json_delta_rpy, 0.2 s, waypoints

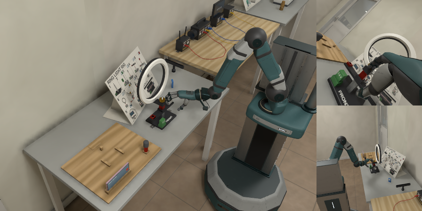R 349 -447 114, 31 -52 -79, 41 -68 61, 73, tips 15 1 124, 20 87 126, 3 91 125. Base. Camera 1395 180 1148, -62 -43 -65, -59 80 3

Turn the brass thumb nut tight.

{"arm": {"position": {"x": 28.0, "y": -4.2, "z": 0.0}, "rotation": {"roll": 0.2, "pitch": 0.5, "yaw": -1.5}, "grip": 0.79, "thumb": {"thumb_x": 0.1, "thumb_y": 0.2, "thumb_z": -0.3}, "index": {"index_x": 2.0, "index_y": 5.0, "index_z": 0.0}, "middle": {"middle_x": 0.7, "middle_y": 1.8, "middle_z": -0.6}}}
